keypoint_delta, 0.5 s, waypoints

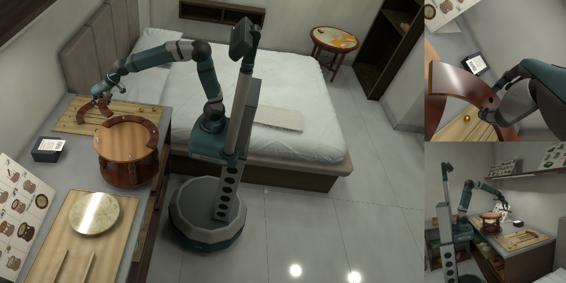R -438 959 1160, -5 99 15, -97 -1 -26, 21, tips 18 22 124, 18 71 125, 6 45 63. Base. Camera 2048, 8 71 70, 99 -11 0

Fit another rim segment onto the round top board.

R616488340471499497508500489t502529491i502471490m500500500 B500500500
